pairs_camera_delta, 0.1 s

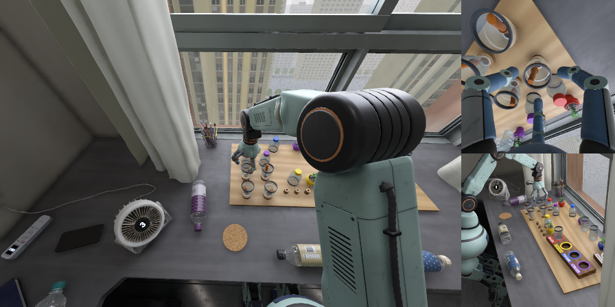R 78 48 718, 0 67 74, -29 -71 64, 71, tips 0 -44 147, 38 21 146, -37 22 146. Base. Camera 691, 0 -67 -74

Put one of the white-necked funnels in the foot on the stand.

position x=+0 y=+6 z=+5 rotation rx=+0.0 ry=+0.0 rz=+0.0 grip=+1 thumb thumb_x=+0 thumb_y=+0 thumb_z=+0 index index_x=+0 index_y=+0 index_z=+0 middle middle_x=-1 middle_y=+0 middle_z=+0 | base forward=+0 left=+0 turn_left=+0.0
